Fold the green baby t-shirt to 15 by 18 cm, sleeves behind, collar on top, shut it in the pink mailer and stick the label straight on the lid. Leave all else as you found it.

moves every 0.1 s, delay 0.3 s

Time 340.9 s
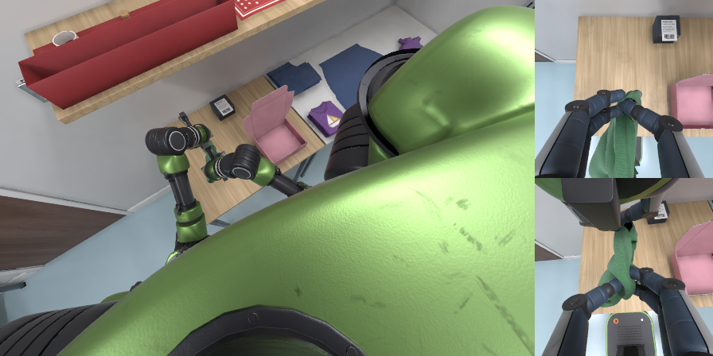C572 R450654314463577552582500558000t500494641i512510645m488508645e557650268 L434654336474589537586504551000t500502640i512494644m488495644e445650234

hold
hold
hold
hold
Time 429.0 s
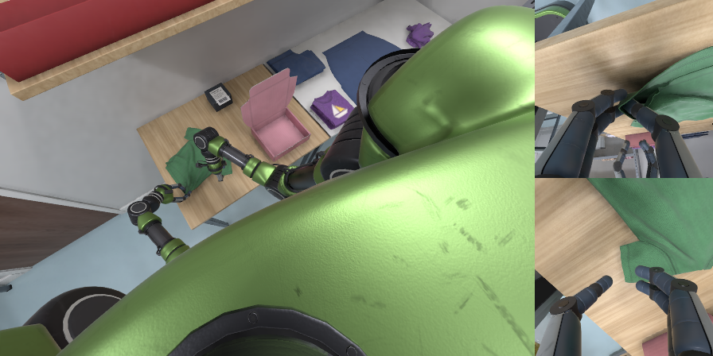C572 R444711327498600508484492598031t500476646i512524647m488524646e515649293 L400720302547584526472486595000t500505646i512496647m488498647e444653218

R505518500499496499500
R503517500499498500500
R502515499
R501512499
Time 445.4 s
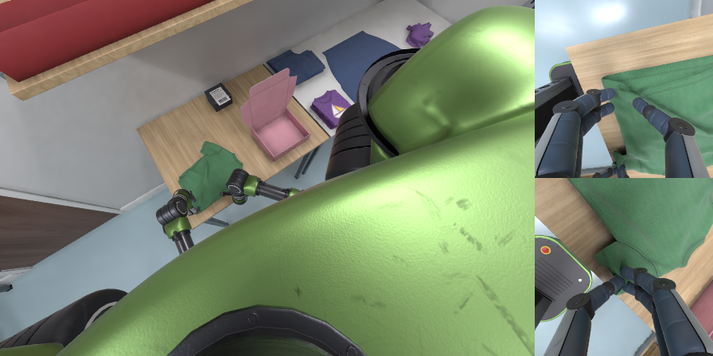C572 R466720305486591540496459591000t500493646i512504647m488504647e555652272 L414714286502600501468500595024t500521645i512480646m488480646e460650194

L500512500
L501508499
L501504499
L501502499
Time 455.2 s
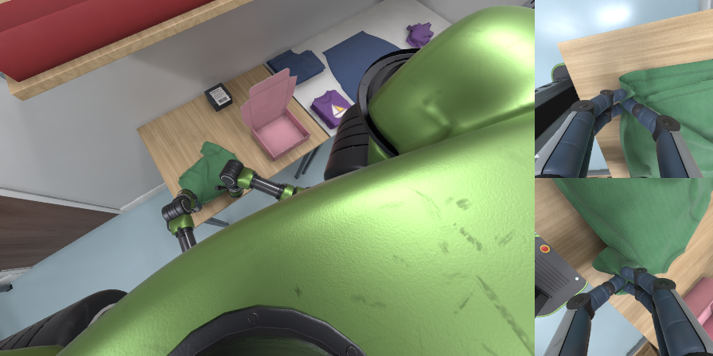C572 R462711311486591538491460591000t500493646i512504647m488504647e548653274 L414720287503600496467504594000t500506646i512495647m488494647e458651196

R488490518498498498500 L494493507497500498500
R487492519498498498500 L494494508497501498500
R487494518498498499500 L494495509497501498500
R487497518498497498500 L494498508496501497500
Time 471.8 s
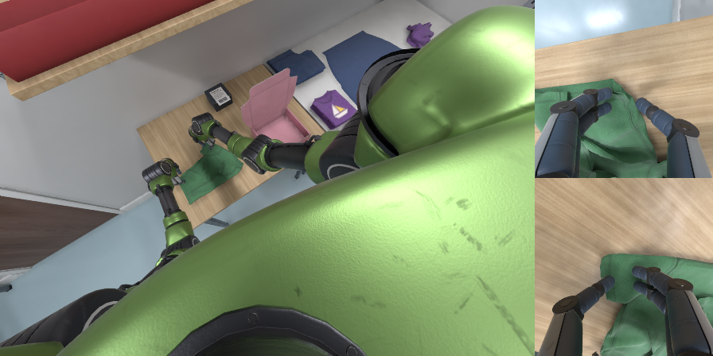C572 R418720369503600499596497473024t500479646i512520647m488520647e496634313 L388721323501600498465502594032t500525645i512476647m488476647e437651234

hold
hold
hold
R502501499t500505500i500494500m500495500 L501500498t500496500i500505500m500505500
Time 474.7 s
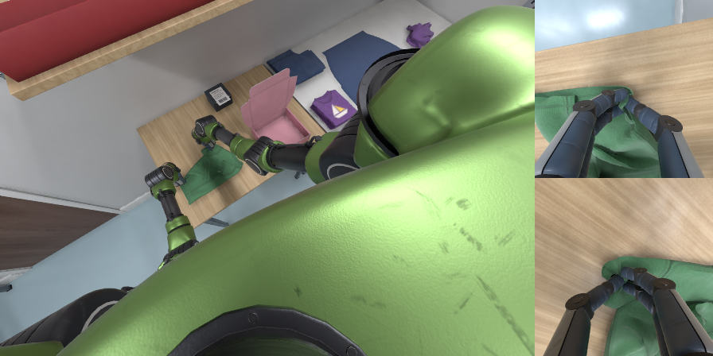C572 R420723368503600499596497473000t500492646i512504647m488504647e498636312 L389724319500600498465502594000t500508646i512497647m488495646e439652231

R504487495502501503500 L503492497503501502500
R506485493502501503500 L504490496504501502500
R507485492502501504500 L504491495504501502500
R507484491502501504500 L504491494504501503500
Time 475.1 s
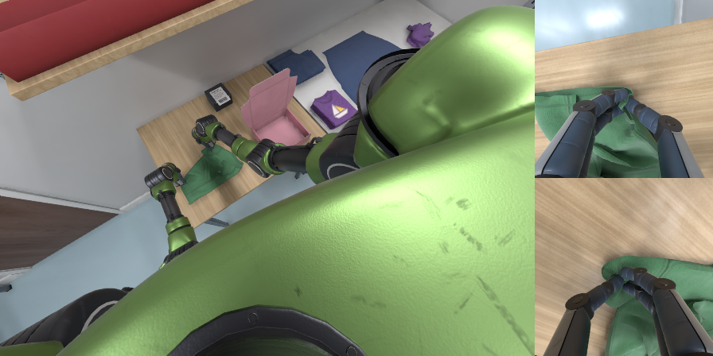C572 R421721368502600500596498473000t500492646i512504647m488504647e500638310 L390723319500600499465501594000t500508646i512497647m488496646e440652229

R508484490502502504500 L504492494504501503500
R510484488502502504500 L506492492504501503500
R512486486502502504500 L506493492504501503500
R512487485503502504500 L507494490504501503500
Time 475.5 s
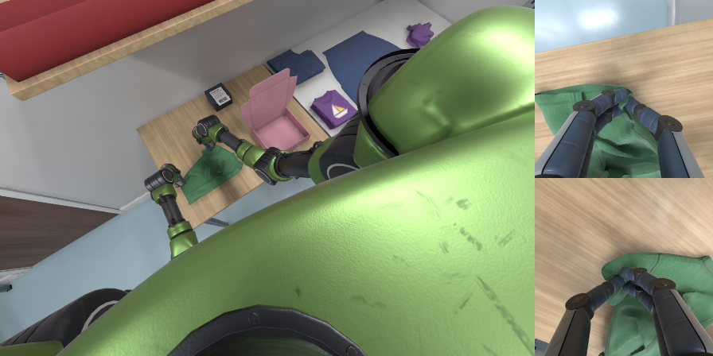C572 R423716366497600502596503471000t500492646i512504647m488504647e506643305 L390720318497600504467495594000t500508646i512497647m488496646e442653225

R512491485503502504500 L507495490504501503500
R512495485503502504500 L508498490504501503500
R512500486502503504500 L508500490505501503500
R511503487502503504500 L508501490505501504500
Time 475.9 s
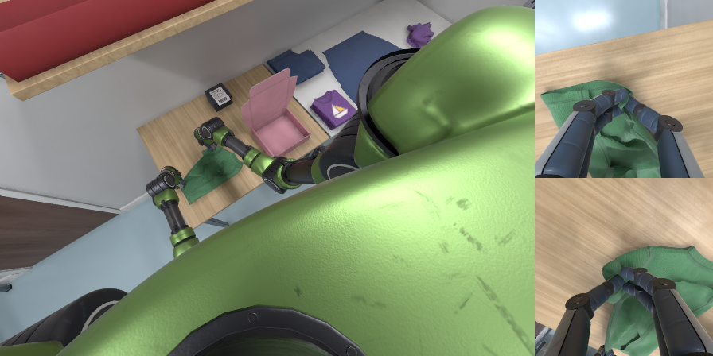C572 R426711361492600505595509469000t500492646i512504647m488504647e514647298 L392717315494599509468489594000t500508646i512497647m488496646e446653220

R510505487503503504500 L508502489505501504500
R510506487503503505500 L508502490505501504500
R510507488503503505500 L508503490505501503500
R510507489502502504500 L507503490504501503500
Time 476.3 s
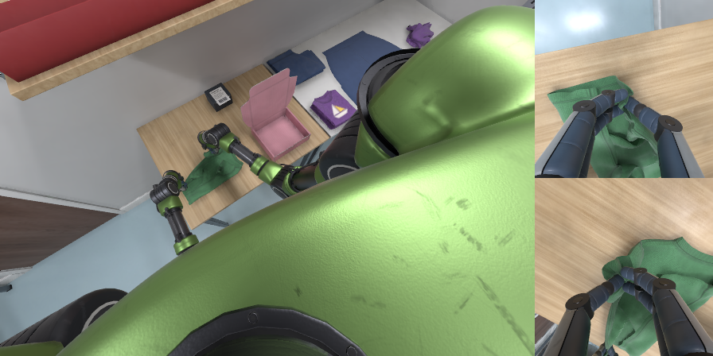C572 R430711357488599509593515466000t500492646i512504647m488504647e521650292 L395717312490598515470483594000t500508646i512497647m488496646e449654213

R509508490502502504500 L506503491504501503500
R508509490502502504500 L506504492503501503500
R507510491502502503500 L505504494503501502500
R506508493502501503500 L505504494502501502500
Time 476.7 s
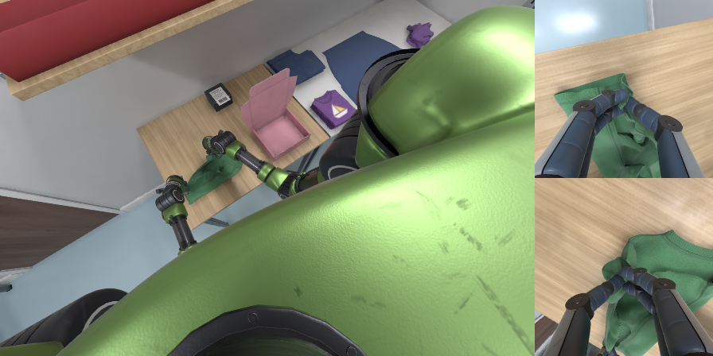C572 R432713353483598513591520464000t500492646i512504647m488504647e527652287 L397718309487597520472477593000t500508646i512497647m488496646e453653207

R505507495501501502500 L503503496
R504505496 L503502497502500501500
R502503498500501501500 L502501498
hold
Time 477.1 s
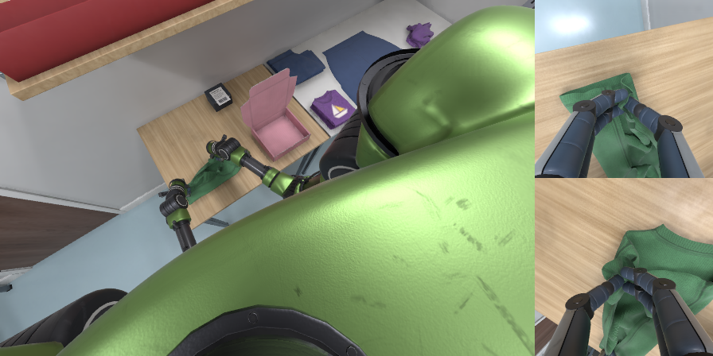C572 R435716350479597515589525463000t500492646i512504647m488504647e531653284 L398719306484596524474472592000t500508646i512497647m488496646e455653204

hold
hold
R502499498
R503498497 L501500499
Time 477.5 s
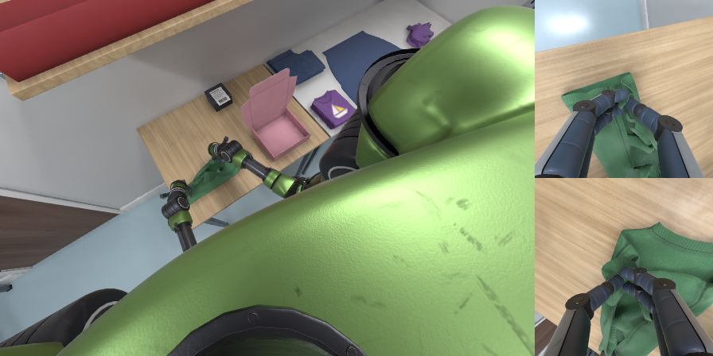C572 R436718349478596516588527462000t500492646i512504647m488504647e532653283 L399720306483595526474471592000t500508646i512497647m488496646e456652202

R504497495
R504496494 L501500498
R505497493501500501500 L501499498
R506498492501500502500 L502499498
R507500492502501503500
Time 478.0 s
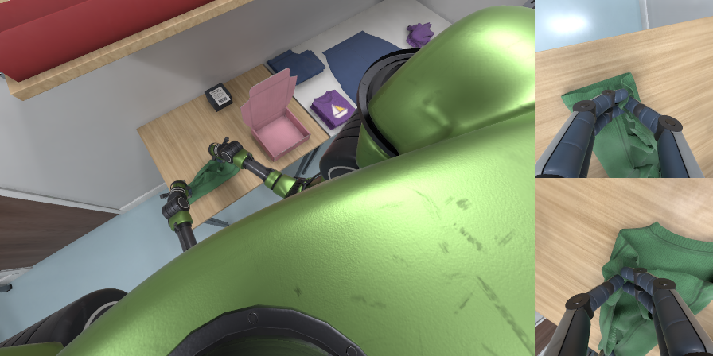C572 R437717348478596516588527462000t500492646i512504647m488504647e533653282 L399720306483595526474471592000t500508646i512497647m488496646e456652202

R506501493502501503500 L502500498
R505501495502501503500
R504501496
hold
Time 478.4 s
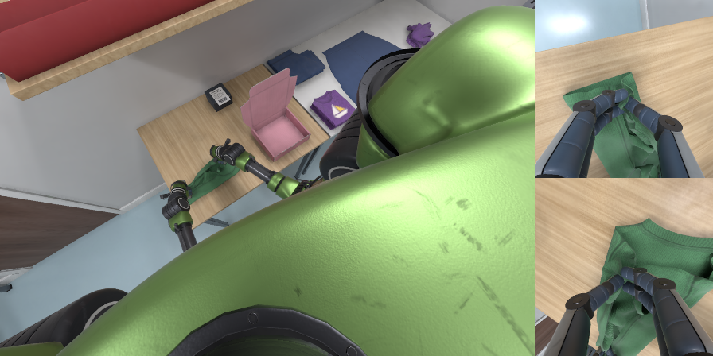C572 R438717346476596517588529462000t500492646i512504647m488504647e536653280 L400720305483595526474471592000t500508646i512497647m488496646e456652202

R501500499
hold
hold
hold
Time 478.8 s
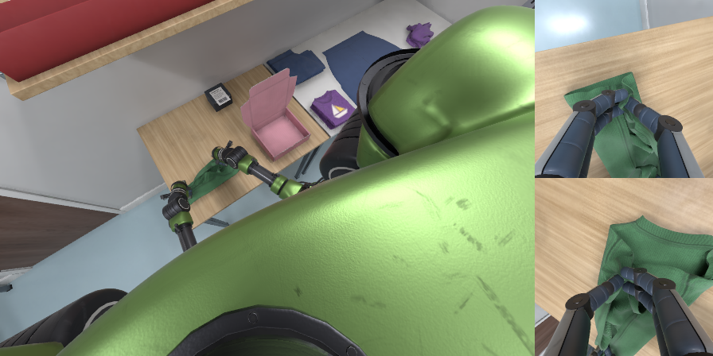C572 R439717345474595519587532462000t500492646i512504647m488504647e538654278 L400720305483595526474470592000t500508646i512497647m488496646e456652202

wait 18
R502500498499500499500
R504500497499500498500
R505499497498500497500
R505499497498500497500
R505499497498500497500
R505500496498500497500
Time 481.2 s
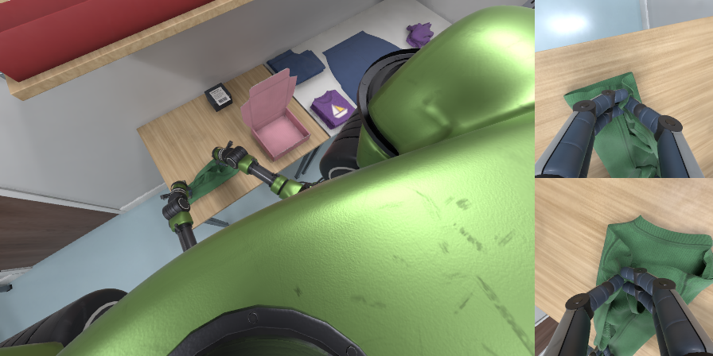C572 R440718344475595518587531461000t500492646i512504647m488504647e538654278 L400721305483595526474471592000t500508646i512497647m488496646e456652202

hold
hold
hold
hold
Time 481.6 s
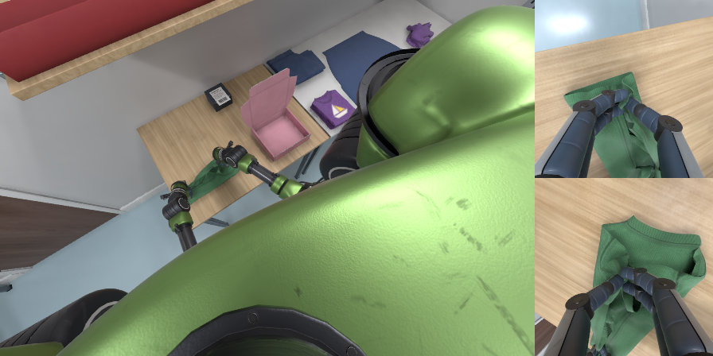C572 R442718343479596515588526461000t500492646i512504647m488504647e539654278 L400721305483595526474471592000t500508646i512497647m488496646e456652202

hold
R501500500498500497500t500524486i500481489m500482490 L501500499497500498500t500476486i500518490m500517491
R502500500496500494500t500511493i500494495m500495495 L502500498495500497500t500489493i500505495m500505496
R502501500494500492500t500494498i500510499m500510499 L502500498493500496500t500506498i500489499m500490499
R503501499493500491500t500486500i500516500m500516500 L502500497493499495500t500513500i500483500m500484500
R504501498493499491500t500484501i500517500m500517501 L502500496492499495500t500515501i500482501m500484501
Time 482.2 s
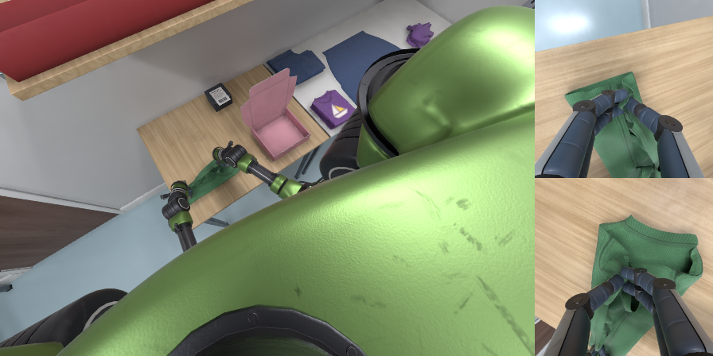C572 R442718343481597514589523460000t500492646i512504647m488504647e538654278 L400721305484596524474472592000t500508646i512497647m488495646e456652202

R504499498494499491500t500490501i500510500m500510501 L502499496493499495500t500510501i500489501
R504500497494499491500t500497500i500504500 L503499496493500495500t500503500i500496500m500496500
R504499497494499491500m500500501 L503500496493500495500
R505500496494500492500t500501500 L503500496493499495500m500501500
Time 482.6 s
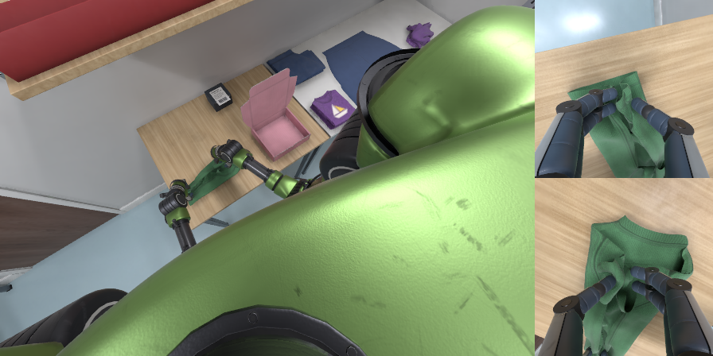C572 R443718343490599507591512459020t500480645i512518646m488518646e534653281 L401721304489598516472481594019t500519645i512483646m488482646e454653205

R505499497495500493500m500499500 L503499496494499496500t500498500i500502500m500501500
R506499496496500495500i500499500 L504499495495500496500t500495499i500504499m500504499
R506499495497500496500 L504499494495500497500t500492497i500507498m500506498
R507499494498500496500 L504499494496500497500t500494498i500505499m500505499
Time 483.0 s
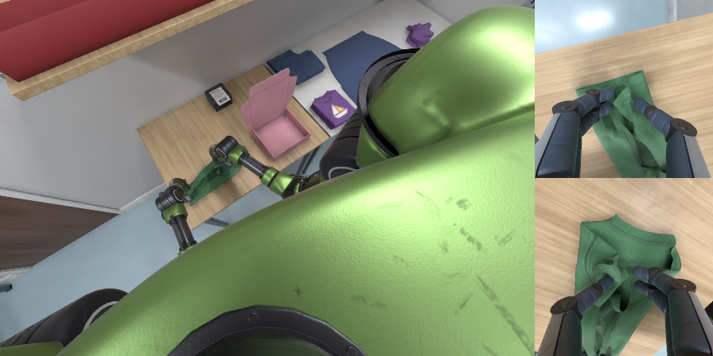C572 R445719341502600499591498460027t500477645i512522646m488521647e530653284 L401721302495600507470492595026t500522645i512479646m488479646e453653208

R507499494498500496500 L504499494496500498500t500498500i500502500m500502500
R507499494497500496500 L504499494496500497500t500502501i500499501m500499501
R507499493497500497500 L504500495496500497500
R505499495498500498500 L503500496t500502501
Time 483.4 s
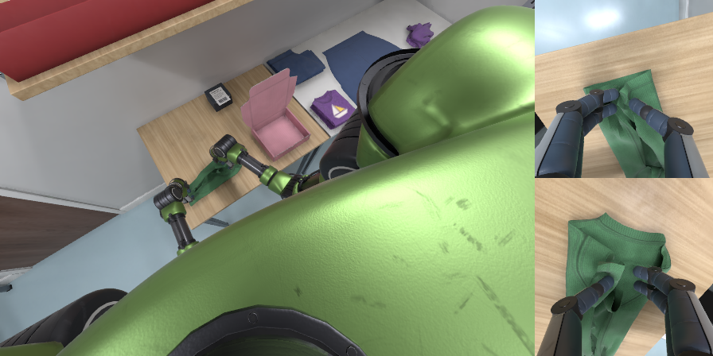C572 R447718340507600495591491460026t500478645i512521646m488521647e529653285 L403721300499600501470499595014t500515643i512485645m488484645e452653209

hold
L501499499t500501501m500499501
Li500499501
hold
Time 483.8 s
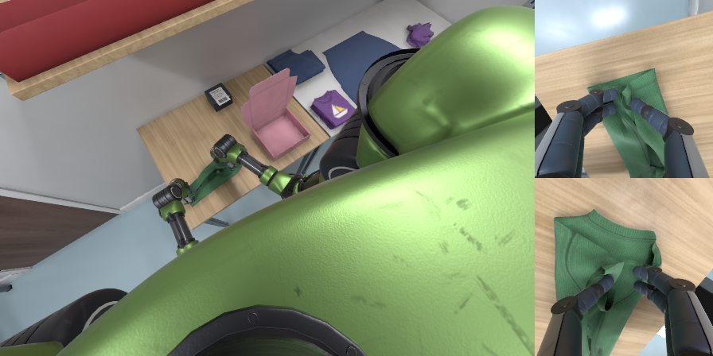C572 R449718338511599492591487460026t500478645i512521646m488521647e529653285 L404721299502600497470503595017t500518644i512484646m488483646e452653210

hold
R501495500500498501500 L502493499500503500500
R503490499501496502500 L503487499500506500500
R505483499502493503500 L504479499500510500500
R506479498502491504500 L505475500501513500500
R507478498503488504500 L506475502501516501500t500504500i500496500m500497500
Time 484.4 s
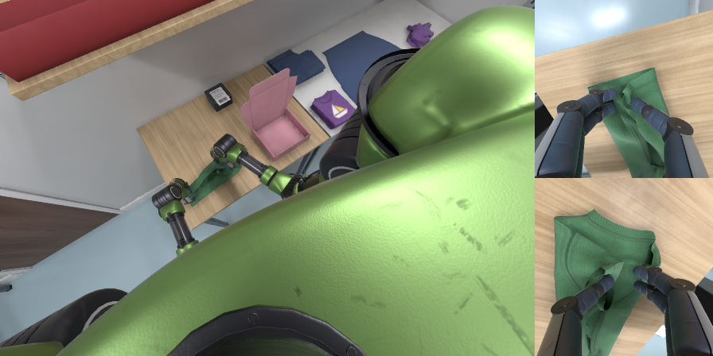C572 R449717338511599492591487461026t500478645i512521646m488521647e529653285 L404720299502600497472504596019t500518645i512483647m488482647e452653210

R508479498505485504500 L506479503501519502500
R509482498506484504500 L505482505501521503500
R508484498507484503500 L505483505502522503500
R508487497507484503500 L505484506502522503500
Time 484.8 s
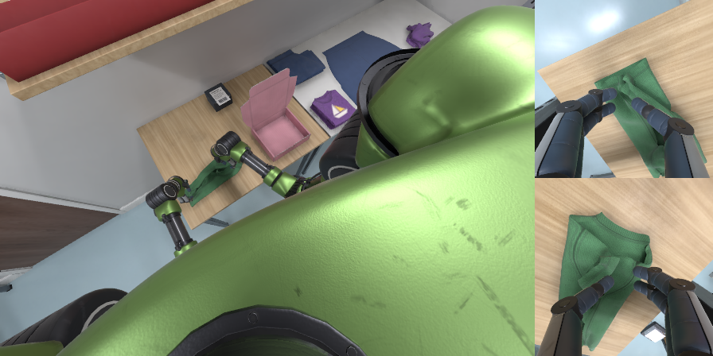C572 R451711338507600497596493472026t500478645i512521646m488521647e532653282 L406712299501600498488503599022t500520645i512481647m488481647e452653209

R508487497507484502500 L505485506502522502500
R509488497507484502500 L506487506502522502500
R509489497508484502500 L506488507502522502500
R509490497508483503500 L506489507502522503500
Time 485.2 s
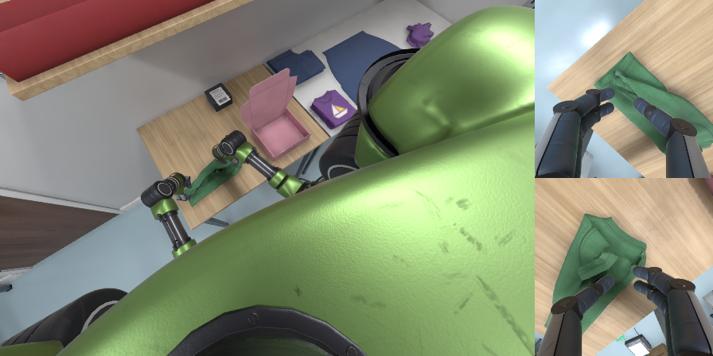C572 R454706337503600505599498489026t500478645i512521646m488521647e537653279 L407707301497600500511501599026t500522645i512479647m488479647e452653210

R508491497508483503500 L506489508502521503500
R508492497507484503500 L506490508502521503500
R508493496507484502500 L506492509502522503500
R508493497507484502500 L506493509502522503500
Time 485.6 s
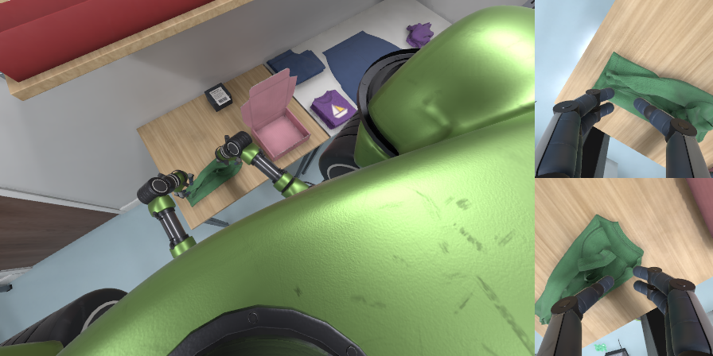C572 R457701337497599516599501512026t500478645i512521646m488521647e542653275 L409702304493600504541499591026t500522645i512479647m488479647e450653212

R508494497507484502500 L506494510502522503500
R508495497507484503500 L506495510502521503500
R508497496507484503500 L506496510501521503500
R508497496507486502500 L506497510501519502500
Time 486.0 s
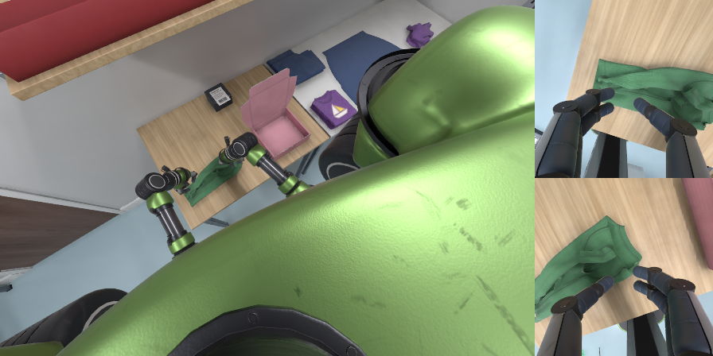C572 R459699336491597522595502530026t500478645i512521646m488521647e545653272 L411699307491599508561499579026t500522645i512479647m488479647e448654215

R507498497506488502500 L505498509501517502500
R505499497505490501500 L504499507501513501500
R503499498503493501500 L503499505501509501500
L502499502
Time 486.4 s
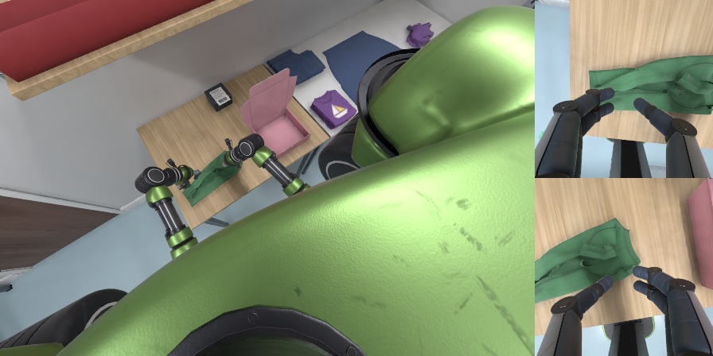C572 R461698335483594528588501548026t500478645i512521646m488521647e549653268 L412698311490599512580501561026t500522645i512479647m488479647e446653219

hold
R501500499 L500499500500501500500
hold
hold
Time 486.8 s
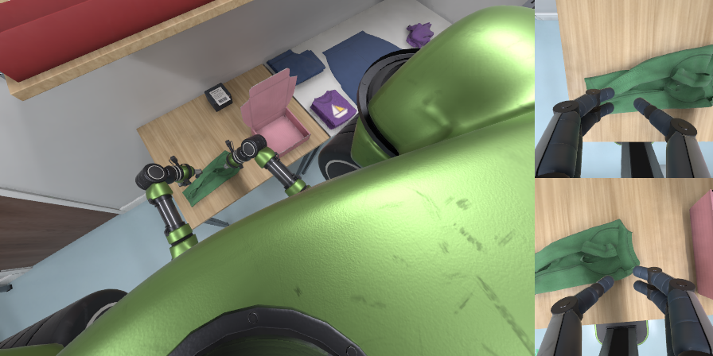C572 R462697335479593531583500556026t500478645i512521646m488521647e550652267 L414698313490599514587501550026t500522645i512479647m488479647e445653221

R501500500500499500500t500499500i500502500m500502500 L503499503500499500500t500501500i500499500m500498500
R502502500 L506499508
R502503501499498499500 L509500514499498499500i500499500
R502505501498498498500t500499500 L512500520499498499500
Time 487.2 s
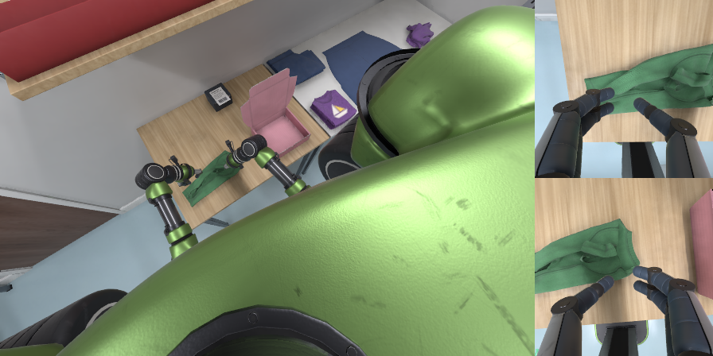C572 R463697335479593531583500556026t500478645i512521646m488521647e550652267 L414698313491599514587501549026t500522645i512479647m488479647e445653222

R502506502498497498500 L515501525498498499500
R502508502498496498500 L518502529498497498500
R502508502497496498500 L520502531498497498500
R502508501497496498500 L521503531499497498500
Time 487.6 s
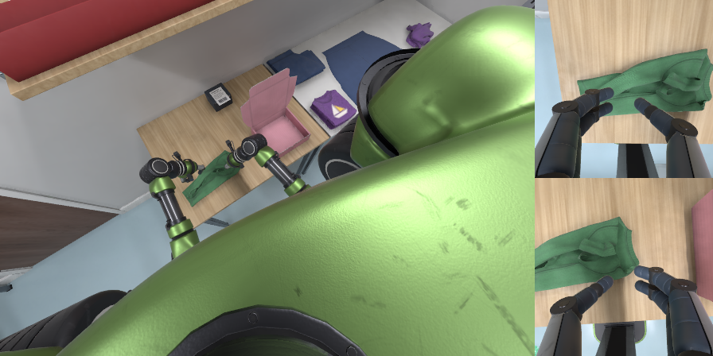C572 R463699335479593529582500558028t500477645i512522646m488522647e549653267 L416698318491599513586501551028t500523645i512478647m488477647e443653225

R502509501497496497500 L520504530499497498500
R501509500497496497500 L520505529498496498500
R501510501497497497500 L519505529498496498500
R500510501497497498500 L520505528498497498500
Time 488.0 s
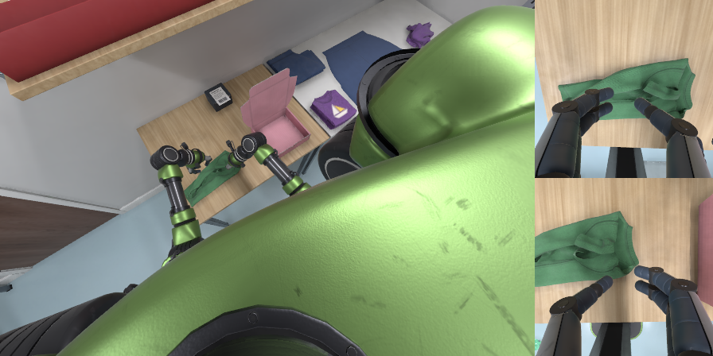C572 R464702336481595525578500562029t500476645i512522646m488522647e547653269 L424699330493599510584501554029t500523645i512478647m488477647e442652233

R501511500497497497500 L520506527499497498500
R500510500497497497500 L520507526499497498500
R500510500497498497500 L519510525498496498500
R499511500497498498500 L519513525498496498500
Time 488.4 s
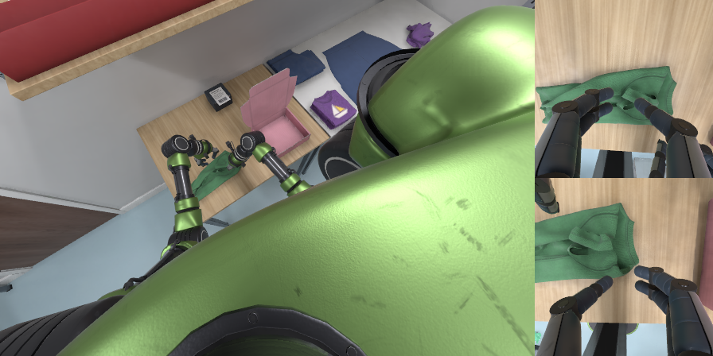C572 R464706336483596520576500565029t500476645i512522646m488522647e545653271 L431701340495600506582501558029t500523645i512478647m488477647e441649242

R499511500497498498500 L518517524498495498500
R499511500497498497500 L518520522498496498500
R500510500497498497500 L516520519498496498500
R500509500497498498500 L514519515499497498500
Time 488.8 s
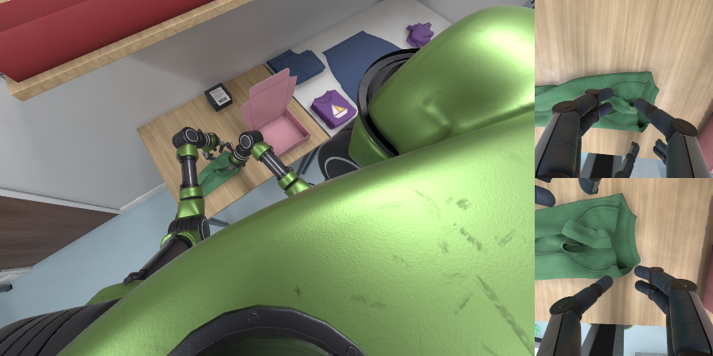C572 R464710336486598516574500567029t500476645i512522646m488522647e542653274 L437706350497600503579501562029t500523645i512478647m488477647e441646251

R499506500498498499500 L511515511499497498500
R499504499499499499500 L508511507
L505505504
R500501499
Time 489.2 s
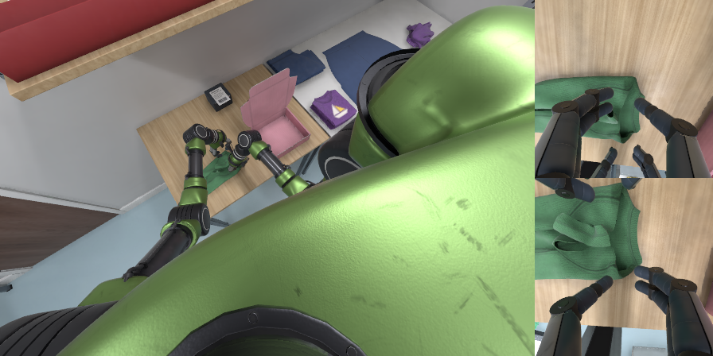C572 R464714336488599512572500569029t500476645i512522646m488522647e540654276 L443713357499600500576500565029t500523645i512478647m488477647e442642260

hold
hold
hold
hold
hold
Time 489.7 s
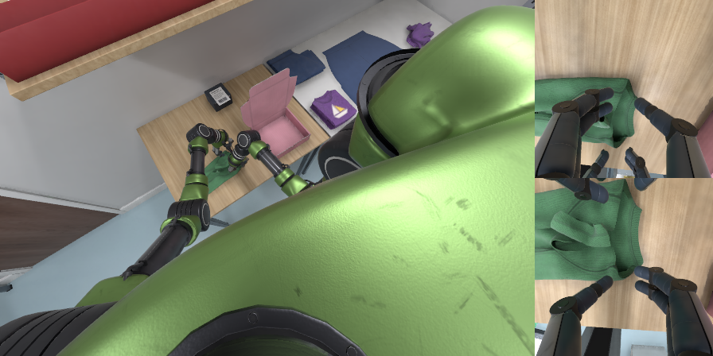C572 R463715336489599511572500570029t500476645i512522646m488522647e539654277 L445715358500600500575500566029t500523645i512478647m488477647e442640263

R500500498
hold
hold
R500499499
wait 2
R499500499499500500500t500497500i500503500m500503500 L499501498t500502501i500498500m500499500
R499502499499500501500 L499502498499500501500
R498503499498500501500 L499504499498500502500t500502500m500499500
R498505499497500502500 L500506500498500503500
R498507499496500503500 L500508499497500503500
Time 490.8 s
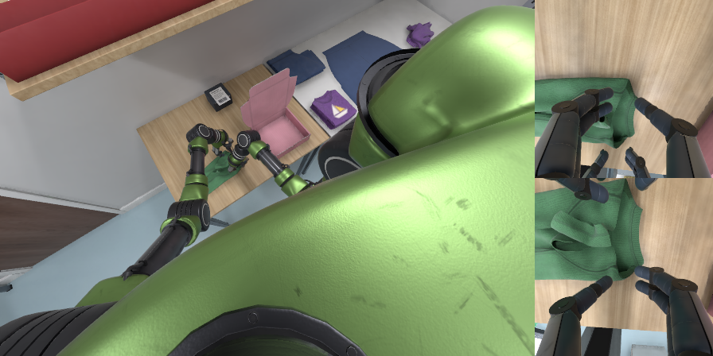C572 R463715336489599511572500570030t500476645i512523646m488523647e539654277 L445715358500600500575500566029t500524645i512477647m488477647e442640263

R498508499496500503500 L500509499497500504500
R499510499 L500510499
R499510499 L500511499
R500510499 L500510499
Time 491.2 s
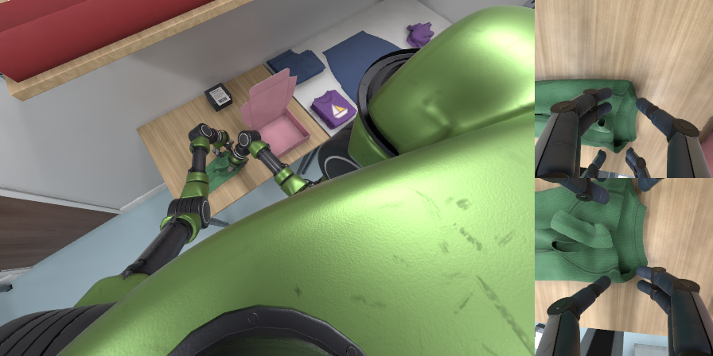C572 R463717336487599508572504570035t500473645i512525646m488525647e538654278 L444718358497600497575504566032t500525645i512476647m488476647e442639265

R500509499 L500508499
R500507499 L500506498
R500505499 L500504499
L500502499
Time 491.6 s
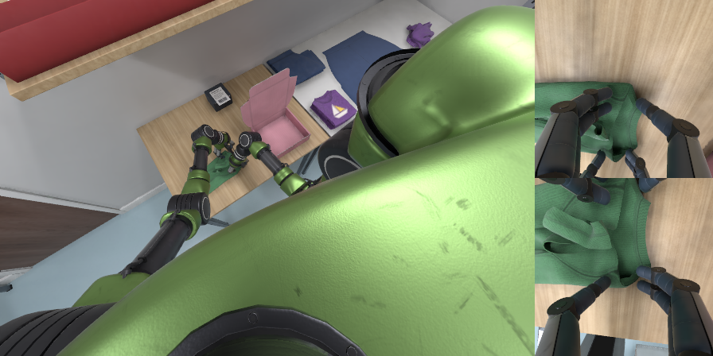C572 R462721336485599505572507570035t500473645i512525646m488525647e537653279 L444722358495600495575507566032t500525645i512476647m488476647e443637268

hold
hold
R500500499
R500500498t500505500i500496500m500494500 Lt500495500i500505500m500505500
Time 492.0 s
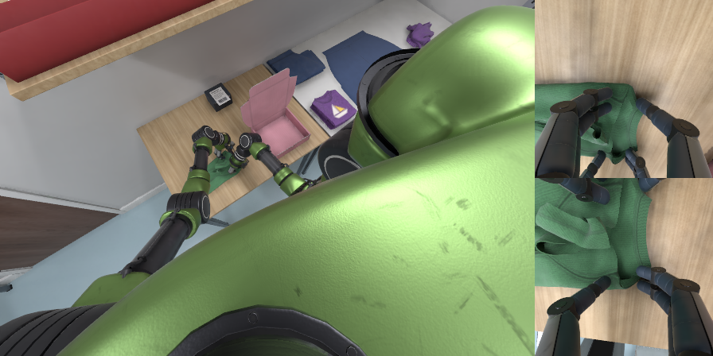C572 R462723336485599505572507570035t500473645i512525646m488525647e537653280 L444723358495600495575507566032t500525645i512476647m488476647e442636269

R499500497 L499500497
R498500496i500496500 L498500497t500495500i500505500m500505500
R497500496t500505500i500496500m500494500 L497500496t500495500i500506500m500505500
R497500496i500496500m500494500 L497500496t500495500i500505500m500505500
R497500497t500505500i500496500m500494500 L497500496t500495500i500506500m500505500
R497500497t500505500i500496500m500494500 L497500496t500495500i500506500m500505500
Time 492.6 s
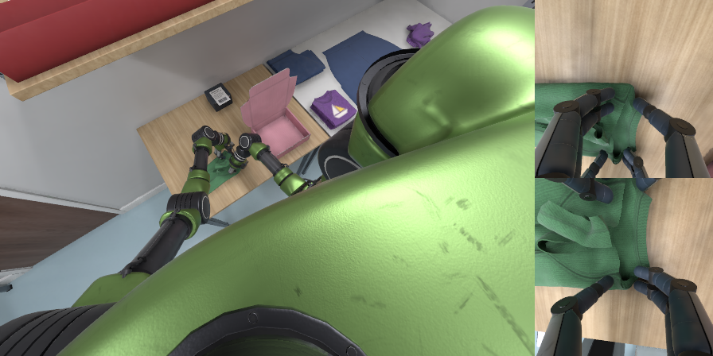C572 R462723336485599505572507570027t500477645i512522646m488521647e537653280 L444723358495600495575507566025t500521645i512479647m488480647e442636268

R497499496t500505500i500496500m500494499 L497501496t500495500i500506500m500505500
R497499496t500505500i500496500m500494499 L497501496t500495500i500506500m500505500
R497500496t500505500i500496500m500494500 L497501496t500495500i500506500m500505500
R497500496t500505500i500495500m500495500 L497501496t500495500i500506500m500505500
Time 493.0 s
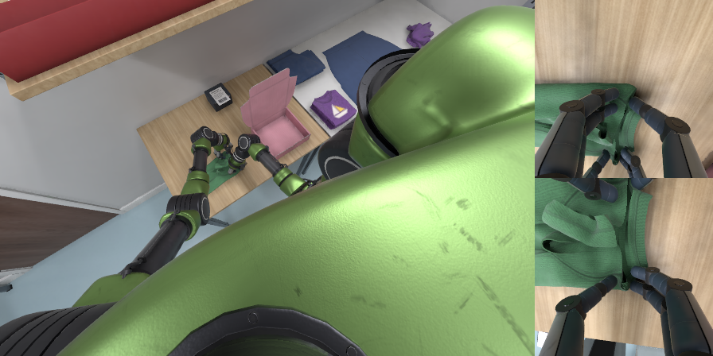C572 R461723335485599505572507570016t500483645i512518646m488514647e537653280 L443723357495600495575507566013t500515645i512486647m488485647e442637267

R497500496t500505500i500495500m500494500 L497501496t500494500i500506500m500506500
R498500497t500505500i500495500m500493499 L497501496t500494500i500506500m500506500
Rt500506500i500495500m500493499 Lt500498499i500507499m500506499
Rt500506500i500494500m500492499 Lm500507499
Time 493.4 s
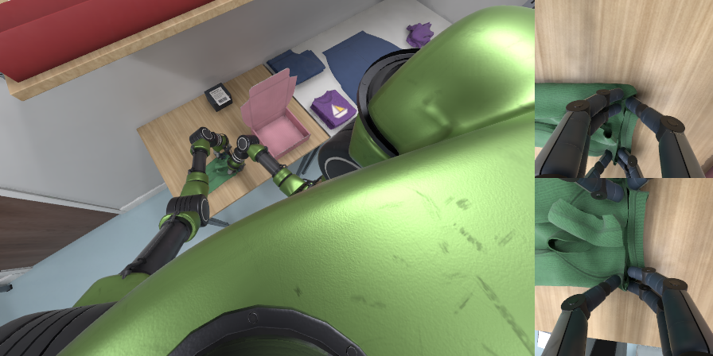C572 R459723334485599505572507570006t500488646i512513647m488510648e537653280 L442723357495600495575507566003t500511646i512492647m488491647e442638266

Rt500501499i500494499m500496498 Lt500487494i500509496m500508496
Ri500492499 Lt500477489i500515492m500514493
R500501499i500492499 Lt500470483i500521488m500520489
Ri500492499 Lm500519489
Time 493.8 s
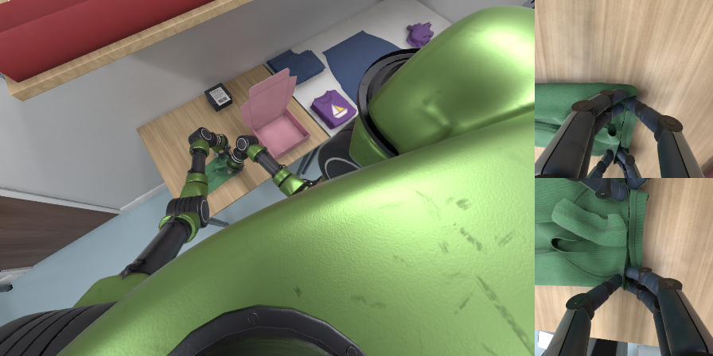C572 R459723333485599506572507570000t500491647i512510648m488508649e537653280 L441723356495600496575507566000t500511647i512495648m488495647e441638266

Rt500511495i500492496m500490496
Rt500521490i500486492m500483492
Rt500527484i500481488m500478488
Rt500526485
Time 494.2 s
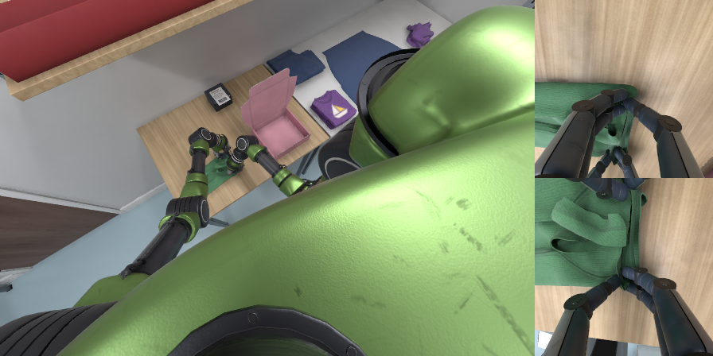C572 R459723333485599505572507570000t500489646i512505648m488507648e537653280 L441723356495600495575507566000t500508646i512496647m488496647e441638266

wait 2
R501499499501501501500 L501500498500501501500
R502497499501502503500 L502499499501503502500
R503496499502504504500 L504497499502505504500
R504494500503506506500 L505494500503507505500
R506491500505508507500 L507491500503508506500i500520489
